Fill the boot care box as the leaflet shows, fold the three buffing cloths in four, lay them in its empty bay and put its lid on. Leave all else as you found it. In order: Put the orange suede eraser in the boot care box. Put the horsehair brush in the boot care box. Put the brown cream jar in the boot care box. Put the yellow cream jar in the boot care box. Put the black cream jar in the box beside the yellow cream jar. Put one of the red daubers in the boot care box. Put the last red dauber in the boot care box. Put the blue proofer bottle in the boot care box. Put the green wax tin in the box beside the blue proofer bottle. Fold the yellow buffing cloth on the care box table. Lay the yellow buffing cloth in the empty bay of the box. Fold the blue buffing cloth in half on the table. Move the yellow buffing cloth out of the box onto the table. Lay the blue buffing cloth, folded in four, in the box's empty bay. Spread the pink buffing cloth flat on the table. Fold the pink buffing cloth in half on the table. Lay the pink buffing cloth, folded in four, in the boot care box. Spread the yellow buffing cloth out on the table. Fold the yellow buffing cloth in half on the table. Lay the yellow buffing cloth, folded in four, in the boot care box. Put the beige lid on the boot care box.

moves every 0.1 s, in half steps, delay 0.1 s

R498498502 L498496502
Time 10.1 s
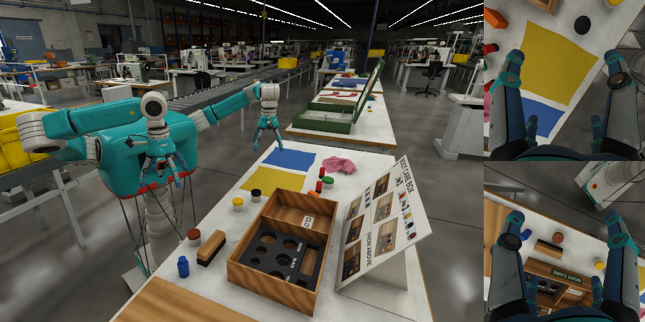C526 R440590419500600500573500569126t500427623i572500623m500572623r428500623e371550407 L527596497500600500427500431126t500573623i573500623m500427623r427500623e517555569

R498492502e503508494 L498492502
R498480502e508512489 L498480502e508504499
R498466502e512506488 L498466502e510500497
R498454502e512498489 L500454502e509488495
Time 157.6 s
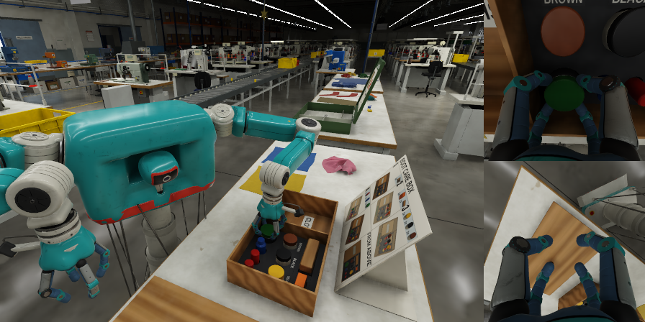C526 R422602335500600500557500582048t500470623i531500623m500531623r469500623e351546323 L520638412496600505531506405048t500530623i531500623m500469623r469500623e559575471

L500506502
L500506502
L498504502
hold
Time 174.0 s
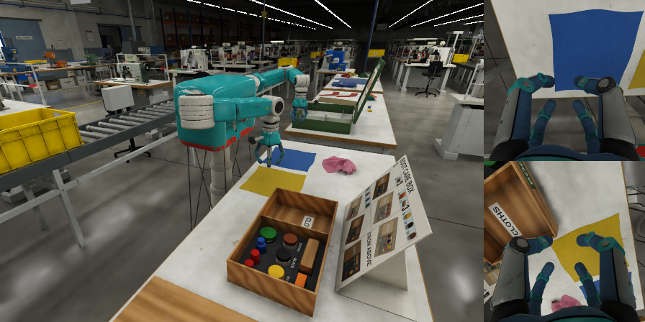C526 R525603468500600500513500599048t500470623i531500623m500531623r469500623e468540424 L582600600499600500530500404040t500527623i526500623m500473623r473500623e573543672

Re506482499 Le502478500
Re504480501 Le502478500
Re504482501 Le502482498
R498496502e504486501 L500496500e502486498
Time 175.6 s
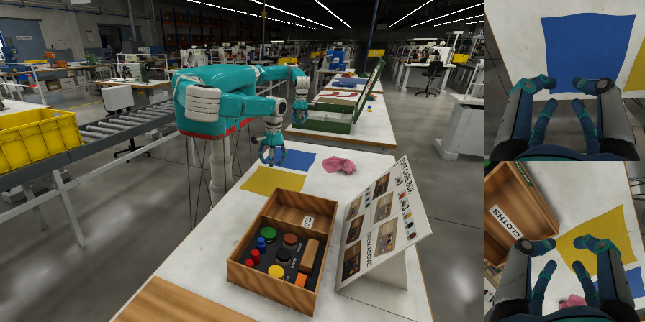C526 R529604469500600500524500597036t500476623i525500623m500526623r475500623e473536425 L582602592499600500530500405035t500524623i524500623m500476623r476500623e578540666

R531508510500532500500t500499500 L494518425i501500500
R533508511500532500500 L493520420500498498500
R533508511500532500500 L491520416
R533508513500534498500 L491522418
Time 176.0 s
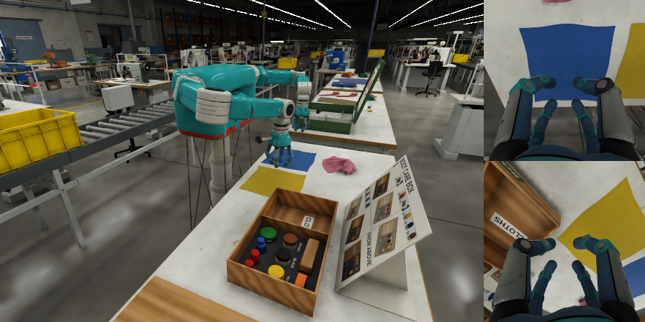C526 R536606471500600500546500589037t500475623i525500623m500525623r475500623e479538427 L580606576500600501530501405035t500525623i525500623m500476623r476500623e586549650

R533508513500534498500 L491520416
R533510513500532500500 L493520418
R531512510500534500500 L491520416
R527512510500534500500 L491522418
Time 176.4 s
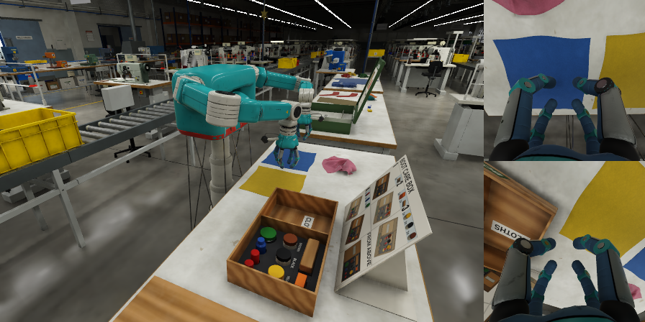C526 R544609474500600500567500574037t500475623i525500623m500525623r475500623e486541431 L579612557500600501530501405035t500525623i525500623m500476623r476500623e590556631

R521514509502532500500 L491520420498498500500
R519516509500528500500 L493520420
R517524506500526498500 L493526432
R517532506500522498500e514518512 L494528445
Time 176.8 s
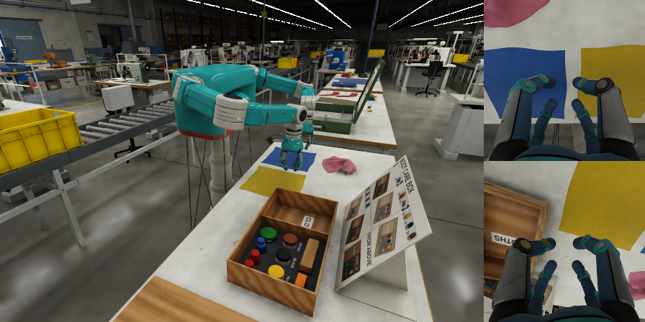C526 R549612475500600500582500557037t500475623i525500623m500525623r475500623e491544434 L577617540500600500531500405035t500525623i525500623m500476623r476500623e589560613

R511542506500520500500e512522512 L494532457
R506550503500518500500e511528512 L495536465
R502554502500518500500 L496542473
R500552502500518500500 L495542477
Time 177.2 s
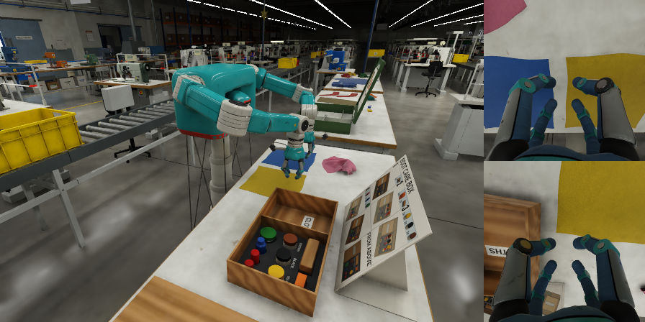C526 R551623476500600500590500544037t500475623i525500623m500525623r475500623e494549436 L576625530500600500531500405035t500525623i525500623m500476623r476500623e585564603

R498550502500516500500 L495540481
R498544500500514500500 L496536483
R498532502500510498500 L496528487
R498520500500506498500 L497516494
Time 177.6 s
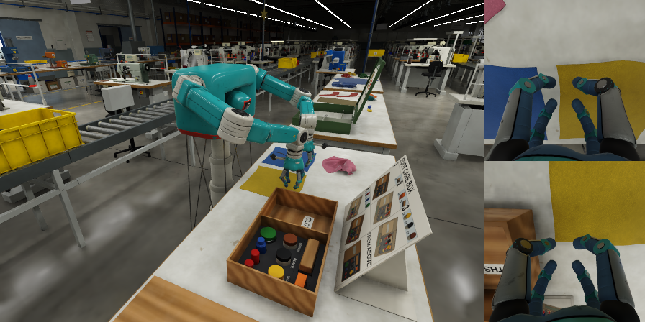C526 R551634476500600500595500532037t500475623i525500623m500525623r475500623e494557438 L575635526500600500531500405035t500525623i525500623m500476623r476500623e581569597

R498508502500504500500 L498506498
hold
hold
hold
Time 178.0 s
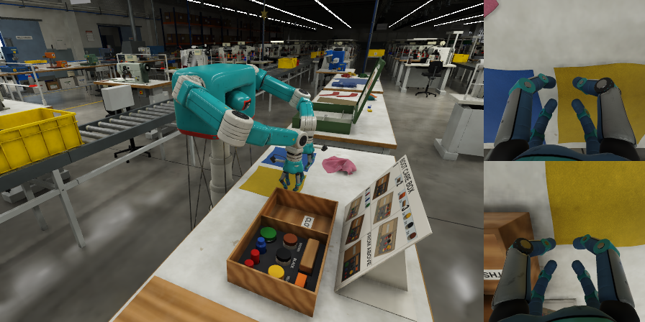C526 R551636476500600500595500531037t500475623i525500623m500525623r475500623e494558439 L575636525500600500531500405035t500525623i525500623m500476623r476500623e581570597

R500506500 L498504502
R500516502 L496514501
R498526502 L494524501
R498532502 L494532501
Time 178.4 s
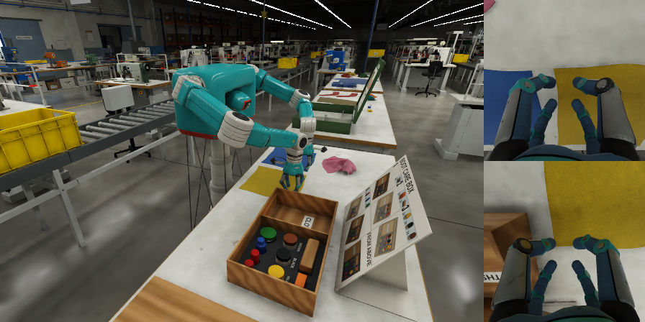C526 R551640476500600500595500531037t500475623i525500623m500525623r475500623e494561440 L575639525500600500532500405035t500525623i525500623m500476623r476500623e580571597

R498532502 L494532501
R499528504500498500500 L494528501500502498500
R500520502 L496520501
R498512500 L498512502500500500500
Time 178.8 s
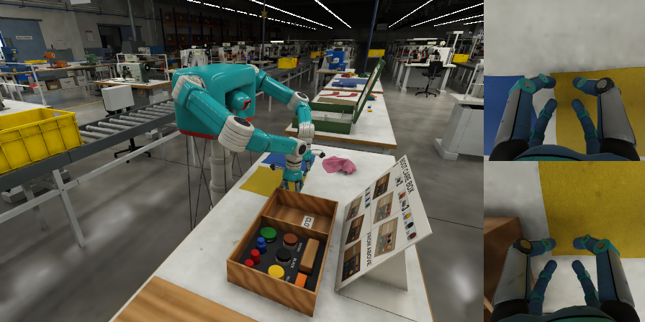C526 R551646476500600500595500532037t500475623i525500623m500525623r475500623e495565441 L574646526501600500531500405035t500525623i525500623m500476623r476500623e578575596

R498508502 L498508500
R498508502 L498508500
R498508502 L498508502
R498506500 L500506502
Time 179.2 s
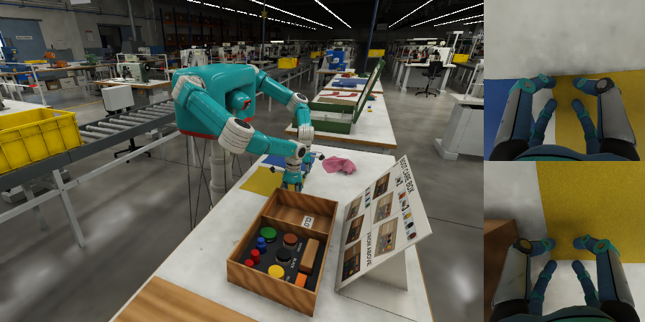C526 R551649477500600500595500532037t500475623i525500623m500525623r475500623e495566442 L574648526500600500531500405035t500525623i525500623m500476623r476500623e578576596

hold
hold
hold
R500498502 Lt500501500
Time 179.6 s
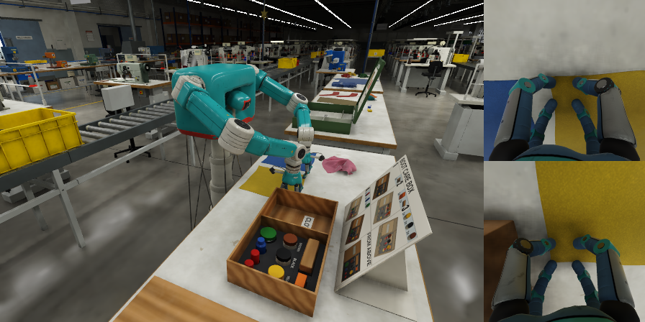C526 R551649476500600500595500532037t500475623i525500623m500525623r475500623e495566442 L574649525500600500531500405035t500524623i525500623m500476623r476500623e578576596

R500500502 Lm500499500
hold
R498500500
hold
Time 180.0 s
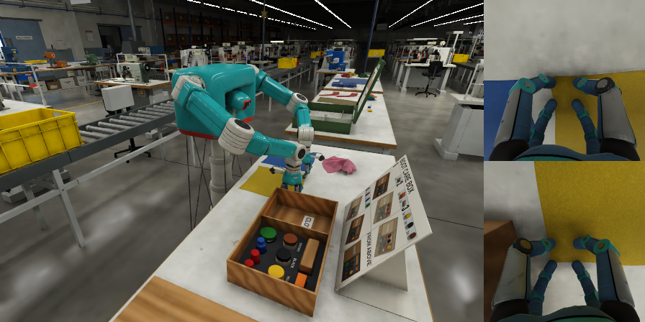C526 R551649477500600500595500532037t500475623i525500623m500525623r475500623e495566442 L574649525500600500531500405036t500525623i525500623m500476623r476500623e578576596

Lt500501500
hold
hold
Rt500504500i496500500m500496500r504500500 Lt500497499i495500499m500505499r505500499
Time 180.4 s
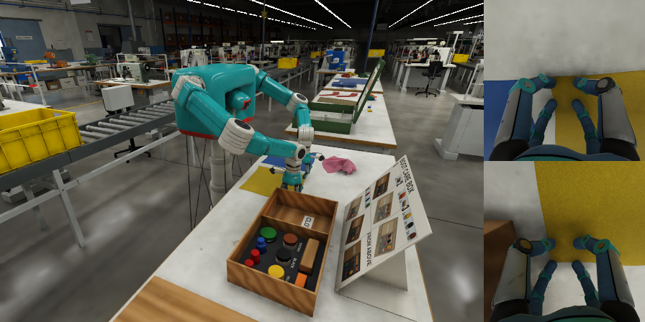C526 R551649477500600500595500532037t500475623i525500623m500525623r475500623e495566442 L574649526500600500531500405036t500525623i525500623m500476623r476500623e578576596

Lt500488496i483500493m500517493r517500493
Rt500503499i494500498m500495498r506500498 Lt500480491i472500485m500528485r528500485
Rt500511495i482500492m500482492r518500492 L498498500t500480489i472500483m500528483r528500483
R498500500t500518491i472500485m500473485r527500485 Lt500487493i483500490m500517490r517500490
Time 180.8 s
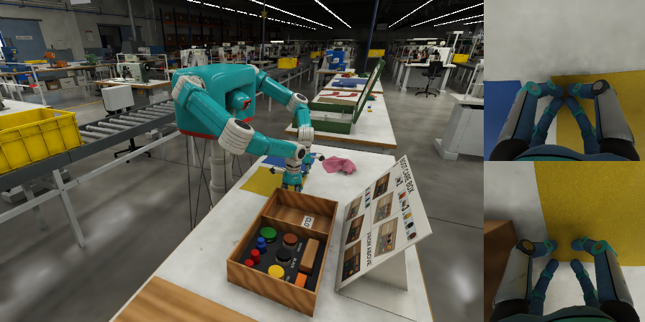C526 R551650476500600500595500532024t500481621i518500621m500518621r483500621e495567442 L574649526500600500531500405002t500509616i506500615m500493615r494500615e578576596

Rt500517492i476500486m500476486r524500486 Lt500512507i515500509m500486508r485500509
Rt500492505i512500506m500512506r488500506
Rt500492507i511500508m500510508r488500508 Lt500507506i510500507m500491506r490500507
Rt500495503i504500504m500504504r495500504 Lt500499500i498500500m500503500r503500500
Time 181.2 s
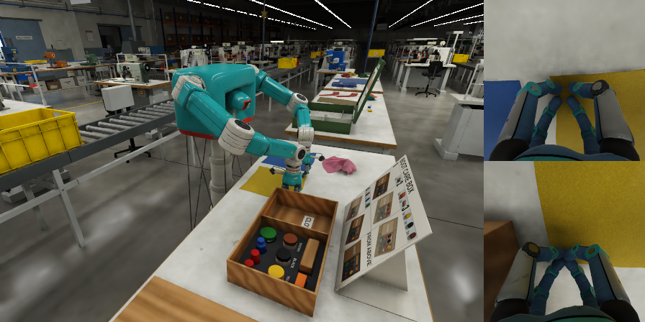C526 R551650476500600500595500532016t500485622i513500621m500514621r487500620e495567442 L574649526500600500531500405021t500517622i517500622m500483622r484500622e578576596

Rt500498502i504500503m500503503r496500503 Lt500489494i482500491m500518491r518500491
Rt500503499i495500498m500495498r505500498 Lt500482489i473500483m500527483r526500483
Rt500508497i489500495m500489495r511500495 Lt500485491m500522485
Rt500515492i479500487m500479487r521500487 Lt500489493i482500487m500519487r518500487
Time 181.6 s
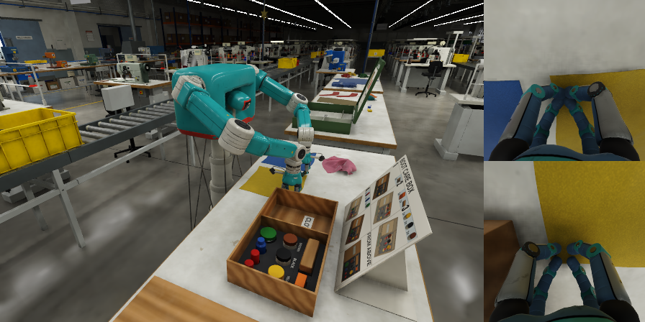C526 R551650476500600500595500532014t500486622i513500622m500513622r487500621e495567442 L574649526500600500531500405001t500508618i505500617m500493618r495500617e577576596

Rt500518489i475500482m500476483r524500483 Lt500506505i509500505m500493505r491500505
Ri480500485m500479485 Lt500502502i498500500m500503500r502500500
Rt500495503i504500503m500504503r495500504 Lt500506504i507500505m500495504r493500505
Rt500503499i494500497m500493497r506500498 Lt500499500i498500500m500503499r502500500
Rt500511493i483500488m500482488r516500489 Lt500491495i487500492m500514491r513500492
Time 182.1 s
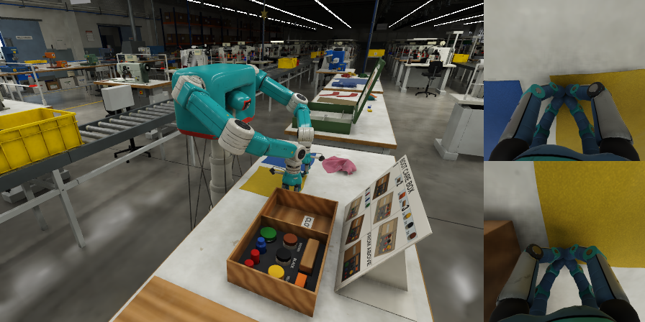C526 R551650476500600500595500532004t500491620i506500619m500508620r493500619e495567442 L574649526500600500531500405008t500512621i509500621m500490621r491500621e577576596

Rt500498501i501500501m500500501r498500501 Lt500500501i499500500m500501500r501500500
Rt500497502r497500502 Lt500496498i492500496m500509496r508500496
Rt500495503i507500504m500505503r493500504 Lt500491495i485500490m500516490r515500490
Rt500500502i502500503m500500502r498500503 Lt500500502i501500503m500499502r499500503
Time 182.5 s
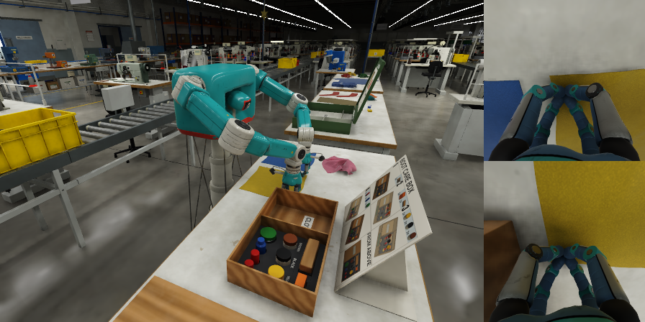C526 R551650476500600500595500532007t500489622i508500621m500509622r491500621e495567442 L574649526500600500531500405002t500508620i506500620m500493620r494500620e577576596

Rt500502501i499500502m500498501r501500502 Lt500501503i501500503m500500503r499500503
Rt500503501m500497501 Lt500500503
Rt500504500i495500500m500496500r504500500 Lt500497501i497500501m500504501r503500501
Rt500504500i495500500m500495500r505500500 Lt500495500i495500500m500505500r505500500
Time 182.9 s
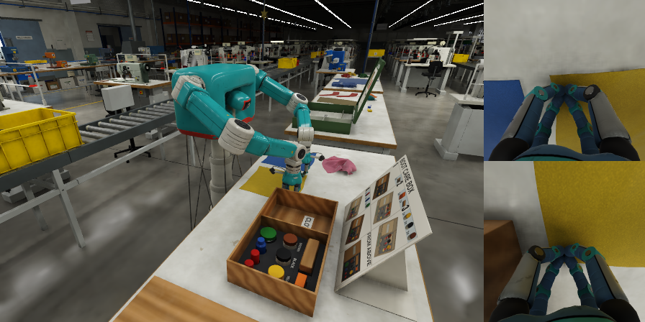C526 R551649477500600500595500532004t500491623i509500623m500508623r491500623e495567442 L574649525500600500531500405004t500509623i508500623m500492624r492500623e578576596

Rt500505500i495500500m500495500 Lt500494499i494500501m500507501r506500501
Rt500505500i493500502m500493502r506500501 Lt500493499i492500501m500508501r508500501
Rt500506500i492500501m500492501r508500502 Lt500492499i492500500m500509500r508500500
Rt500508499i492500499m500492499r510500500 Lt500491498
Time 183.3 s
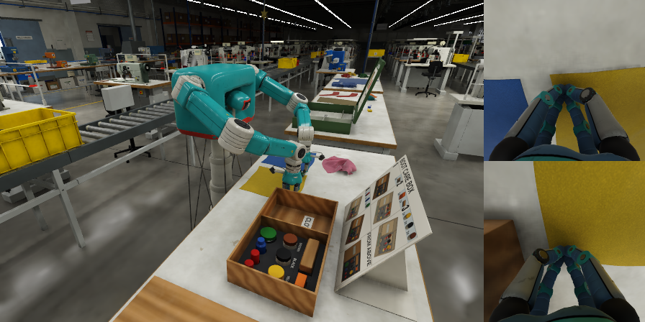C526 R551648476500600500595500532000t500493626i506500628m500506627r492500627e495566442 L574648525501600500531500405001t500508626i506500628m500493628r494500628e578575596

Rt500509496i487500495m500488495r514500495 Lt500489494i485500493m500515493r515500493
Rt500518488i472500484m500472484r528500485 Lt500480487i471500483m500530483r529500483
Rt500526481i460500472m500461472r539500473 Lt500473480i460500470m500541470r540500470
Rt500528479i457500467m500458467r542500468 Lt500472479i458500467m500542467r542500467
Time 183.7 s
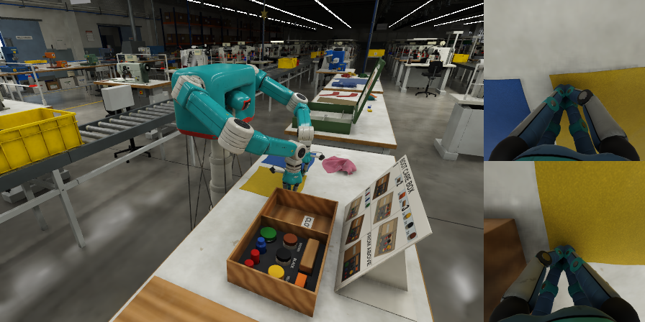C526 R551648476500600500595500532000t500495625i506500628m500505627r494500628e495566442 L574648525500600500531500405000t500506625i505500627m500495627r495500627e578576596

Rm500459468 Lt500473480
Rt500526481m500459468r542500468
hold
hold
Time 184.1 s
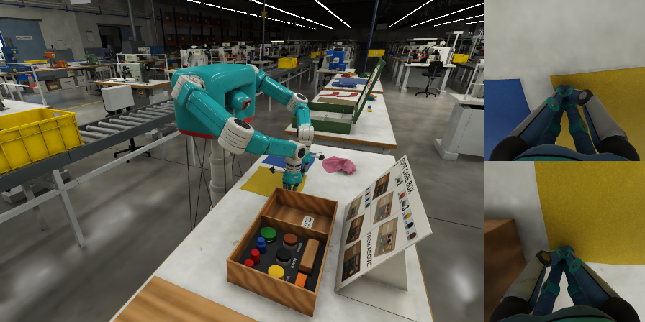C526 R551648476500600500595500532000t500495625i505500628m500504627r495500628e495566442 L574648525500600500531500405000t500505625i505500627m500495627r495500627e578576596

hold
Rm500459468
Rm500459468
Rm500459468
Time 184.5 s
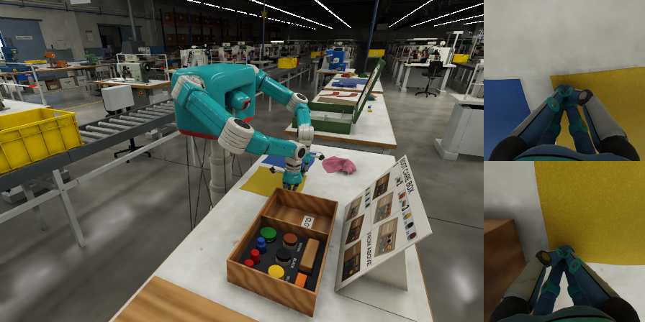C526 R551648476500600500595500532000t500495625i505500628m500504627r495500627e495566442 L574648525500600500531500405000t500505625i505500627m500495627r495500627e578576596

Rm500459468
Rm500459468
Rm500459468
Rm500459468
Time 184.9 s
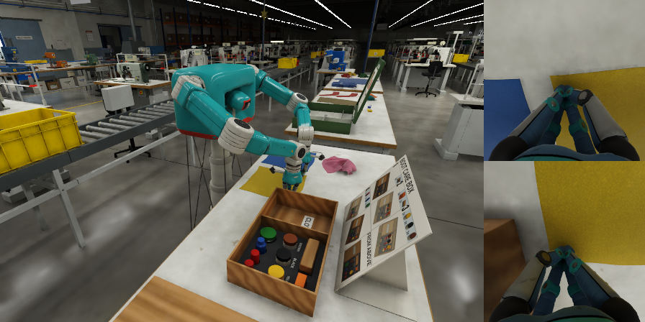C526 R551648476500600500595500532000t500495625i505500628m500504627r495500627e495566442 L574648525500600500531500405000t500505625i505500627m500495627r495500627e578576596

Rm500459468
Rm500459468
Rm500459468
Rm500459468
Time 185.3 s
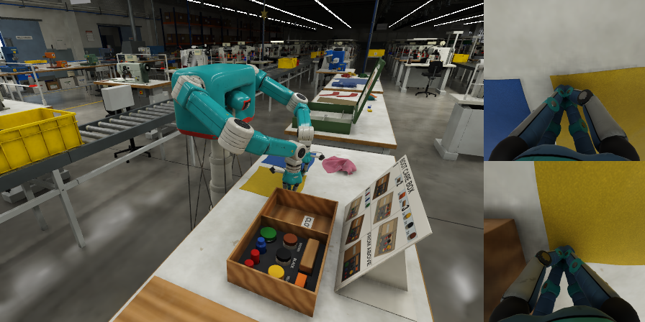C526 R551648476500600500595500532000t500495625i505500628m500504627r495500627e495566442 L574648525500600500531500405000t500505625i505500627m500495627r495500627e578576596

Rm500459468
Rm500459468
Rm500459468
Rm500459468
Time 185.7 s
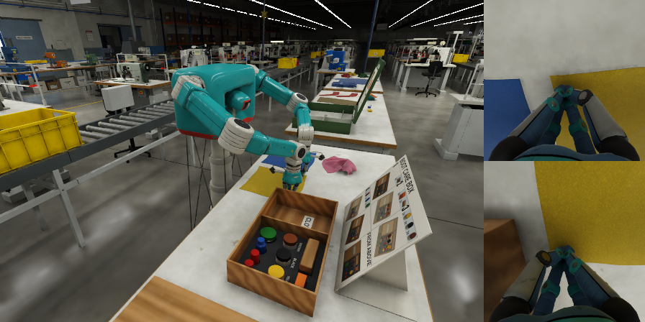C526 R551648476500600500595500532000t500495625i505500628m500504627r495500627e495566442 L574648525500600500531500405000t500505625i505500627m500495627r495500627e578576596

Rm500459468
Rm500459468
Rm500459468
Rm500459468
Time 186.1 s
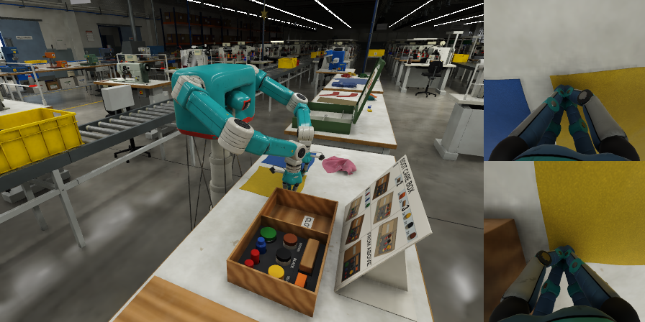C526 R551648476500600500595500532000t500495625i505500628m500504627r495500627e495566442 L574648525500600500531500405000t500505625i505500627m500495627r495500627e578576596

Rm500459468
Rm500459468
Rm500459468
Rm500459468
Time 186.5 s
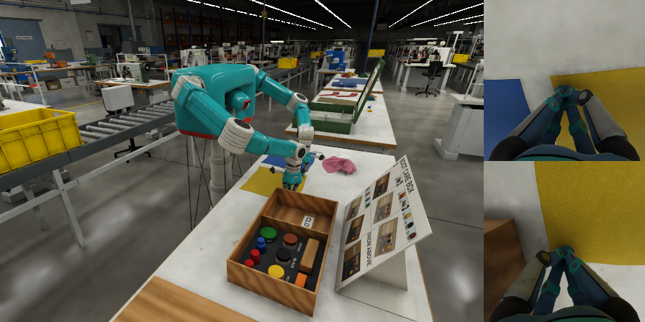C526 R551648476500600500595500532000t500495625i505500628m500504627r495500627e495566442 L574648525500600500531500405000t500505625i505500627m500495627r495500627e578576596

Rm500459468
Rm500459468
Rm500459468
Rm500459468
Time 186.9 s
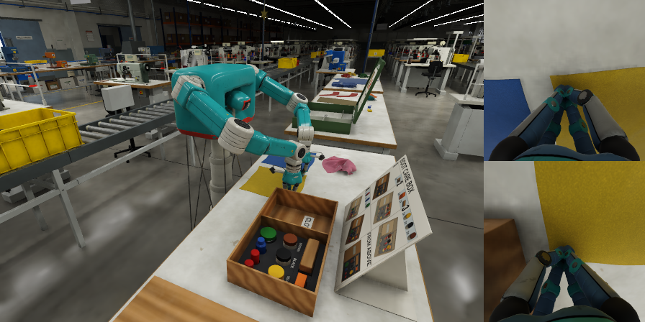C526 R551648476500600500595500532000t500495625i505500628m500504627r495500627e495566442 L574648525500600500531500405000t500505625i505500627m500495627r495500627e578576596

Rm500459468
Rm500459468
Rm500459468
Rm500459468
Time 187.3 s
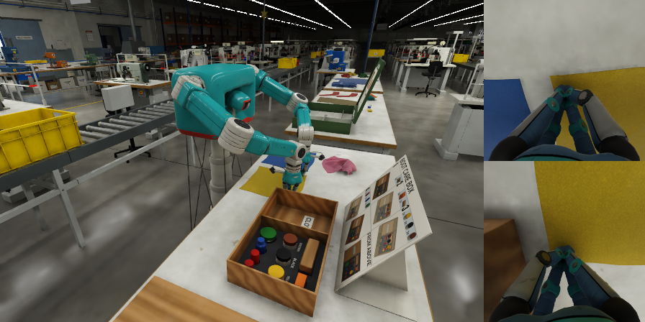C526 R551648476500600500595500532000t500495625i505500628m500504627r495500627e495566442 L574648525500600500531500405000t500505625i505500627m500495627r495500627e578576596

Rm500459468
Rm500459468
Rm500459468
Rm500459468
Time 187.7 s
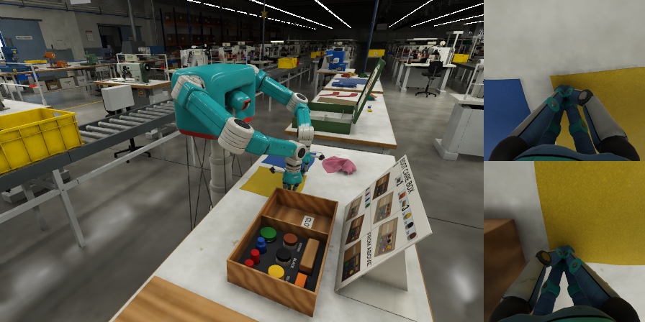C526 R551648476500600500595500532000t500495625i505500628m500504627r495500627e495566442 L574648525500600500531500405000t500505625i505500627m500495627r495500627e578576596

Rm500459468
Rm500459468
Rm500459468
Rm500459468
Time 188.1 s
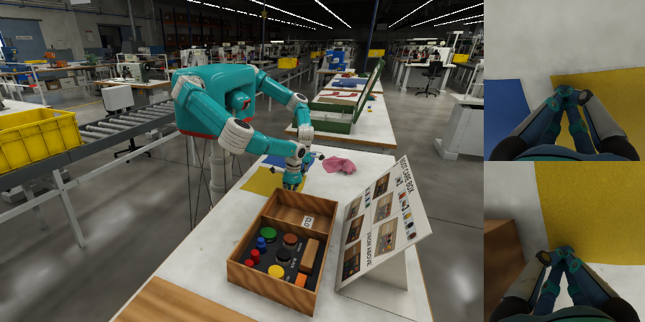C526 R551648476500600500595500532000t500495625i505500628m500504627r495500627e495566442 L574648525500600500531500405000t500505625i505500627m500495627r495500627e578576596

Rm500459468
Rm500459468
Rm500459468
Rm500459468
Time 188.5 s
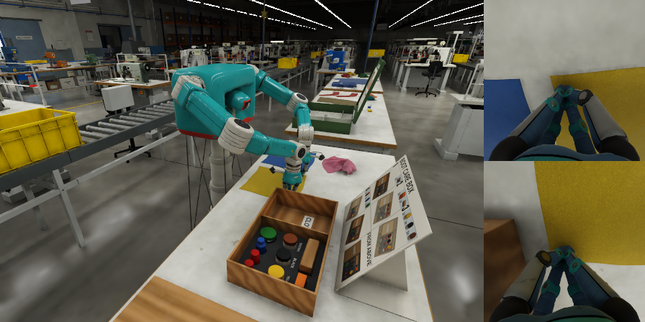C526 R551648476500600500595500532000t500495625i505500628m500504627r495500627e495566442 L574648525500600500531500405000t500505625i505500627m500495627r495500627e578576596

Rm500459468
Rm500459468
Rm500459468
Rm500459468
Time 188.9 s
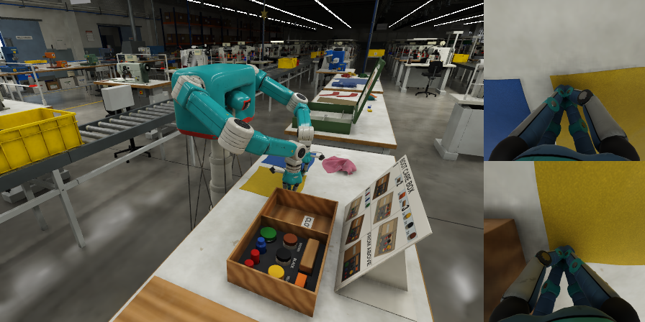C526 R551648476500600500595500532000t500495625i505500628m500504627r495500627e495566442 L574648525500600500531500405000t500505625i505500627m500495627r495500627e578576596

Rm500459468
Rm500459468
Rm500459468
Rm500459468
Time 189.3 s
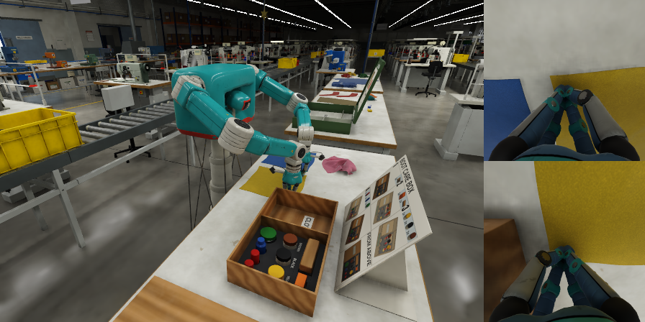C526 R551648476500600500595500532000t500495625i505500628m500504627r495500627e495566442 L574648525500600500531500405000t500505625i505500627m500495627r495500627e578576596

Rm500459468
Rm500459468
Rm500459468
Rm500459468
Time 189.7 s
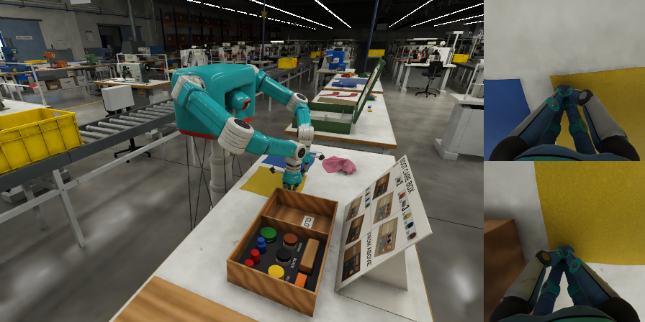C526 R551648476500600500595500532000t500495625i505500628m500504627r495500627e495566442 L574648525500600500531500405000t500505625i505500627m500495627r495500627e578576596

Rm500459468
Rm500459468
R498502502m500459468 L499502504
R498496502m500459468 L499496504
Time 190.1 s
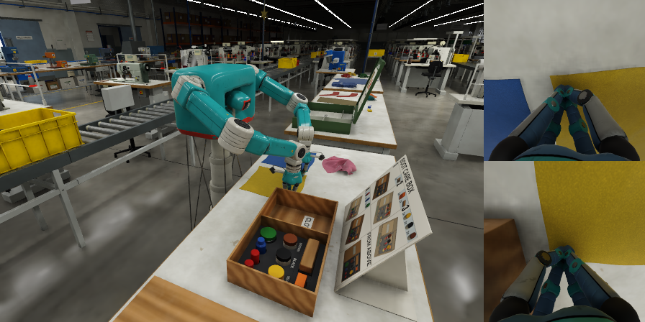C526 R551648476500600500595500532000t500495625i505500628m500504627r495500628e495566442 L574648525500600500531500405000t500505625i505500627m500495627r495500627e578576596

R496490501m500459468 L497488504
R495482503m500459468 L496482501
R495480503m500459468e501484494 L494480501
R494482503m500459468 L494482503
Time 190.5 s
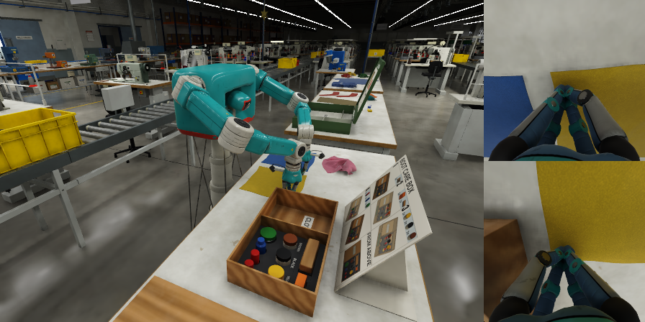C526 R551646477500600500595500532000t500495625i506500628m500504627r495500628e495564441 L573645526500600500531500405000t500505625i505500627m500495627r495500627e579574596

R495486503m500459468 L495486503
R498492502t500502498i497500496m500498497r503500496 Lt500498498i498500496m500502496r502500496
Ri498500496m500500496r502500496 Li499500496m500501496r501500496
Rt500502498i498500496r502500496 Lt500498498
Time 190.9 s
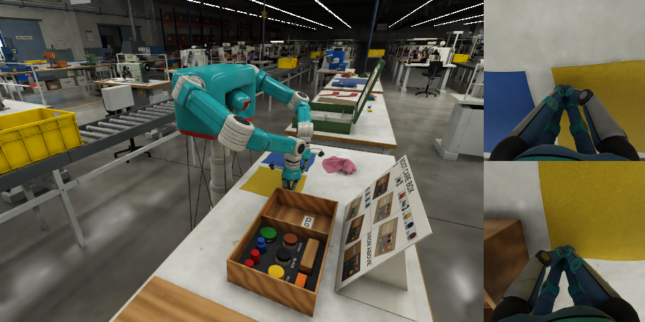C526 R550644477500600500595500532000t500494625i507500627m500506627r493500627e495563440 L573644526500600500531500405001t500507625i507500627m500493627r493500627e579574597

Rt500504498i495500495m500495495r505500495 Lt500495497i495500495m500506494r505500495
Rt500505497i492500495m500493495r508500495 Lt500494497i493500495m500508495r507500495
Rt500506497i492500495m500492496r508500495 Lt500493496i492500495m500509495r508500495
Ri491500495m500492495r509500495 Li492500495r508500495
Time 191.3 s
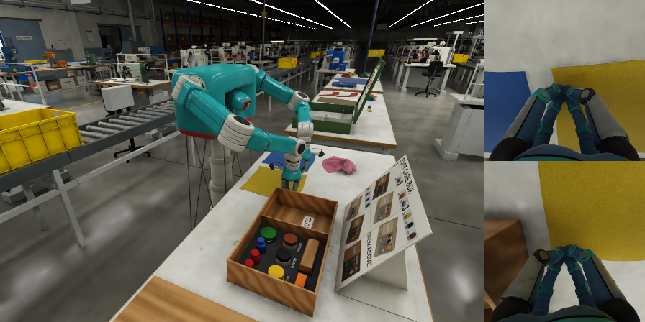C526 R550645477500600500595500532000t500494624i508500625m500507625r492500625e495563440 L573644526500600500531500405000t500507624i507500625m500493625r493500625e579574597

Rt500506497
Rt500504497i493500496m500494496r507500496 Lt500496497i494500496m500507496r506500496
R498498502500498500500t500490500i507500499m500508500r493500499 L498498500500498500500t500509500i507500500m500493499r492500500
R498496502500496500500t500475501i528500500m500528501r472500500 L498498500500496500500t500525501i528500501m500472500r472500501
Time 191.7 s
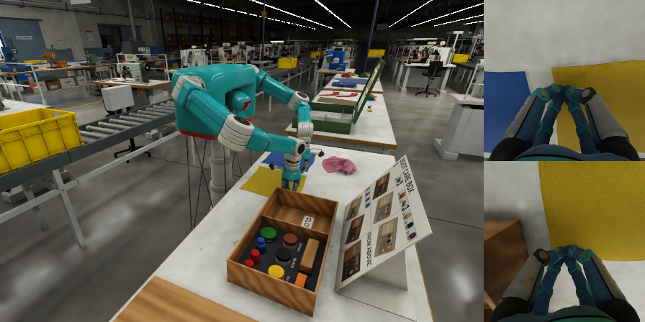C526 R550645477500600500595500532001t500493623i508500625m500507624r492500625e495563441 L573644526500600500532500405002t500508623i508500624m500492624r492500624e579574597

R500496502500492500500t500463500i537500499m500537500r464500499 L498498500500492500500t500536500i536500500m500463499r464500500
R500498502500488498500t500472499i533500499m500533499r467500499 L498498500500488500500t500528499i533500499m500467499r468500499
R497498504500486498500t500482498i519500498m500520498r481500498 L496498499500486500500t500518498i520500498
R498498502500484500500 L496498497500484500500m500491499
